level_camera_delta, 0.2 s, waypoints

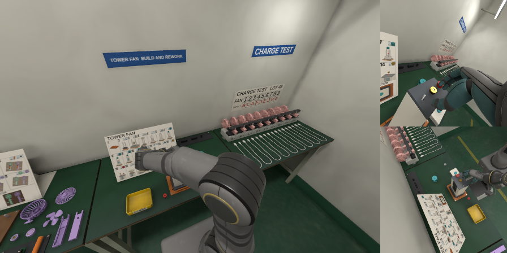R -72 496 414, 4 94 35, 77 -25 59, 31, tips 12 17 105, 20 61 105, 6 61 106. Base. Camera 776, 0 60 80, 100 0 0

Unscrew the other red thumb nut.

R520497518499549507499t500500500m500500500 B500500500
